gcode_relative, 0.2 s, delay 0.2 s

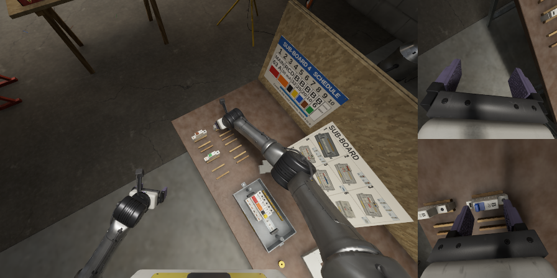R 627 -76 76, 34 20 -92, 50 -87 0, 60. L 264 233 174, 42 -6 -90, -13 -99 0, 94. Base. Head 0 69. Camera 216 0 891, 36 0 -93, 0 -100 0

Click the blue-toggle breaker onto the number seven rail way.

T1 G91 G1 X0.2 Y0.2 Z-3.5 A0.0 B0.0 C0.0 S29.6
